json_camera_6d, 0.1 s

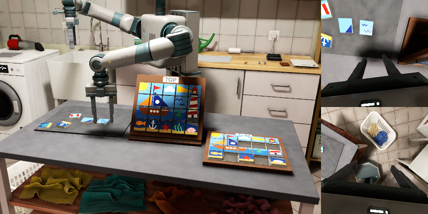R -534 -379 1920, 0 94 35, -17 -34 92, 128. L -254 59 1399, 0 94 34, 100 -3 8, 60. Base. Camera 610, 0 -94 -35
{"right": {"position": [-0.534, -0.379, 1.920], "rotation": [-0.986, 0.057, -0.156, -0.166, -0.343, 0.925], "gripper": 0.128}, "left": {"position": [-0.254, 0.059, 1.399], "rotation": [-0.081, -0.342, 0.936, 0.997, -0.029, 0.076], "gripper": 0.060}, "base": [0.000, 0.000, 0.000]}

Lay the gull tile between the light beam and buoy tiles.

{"right": {"position": [-0.534, -0.379, 1.920], "rotation": [-0.986, 0.058, -0.156, -0.166, -0.342, 0.925], "gripper": 0.128}, "left": {"position": [-0.268, 0.041, 1.468], "rotation": [0.049, -0.349, 0.936, 0.999, 0.021, -0.045], "gripper": 0.060}, "base": [0.000, 0.000, 0.000]}
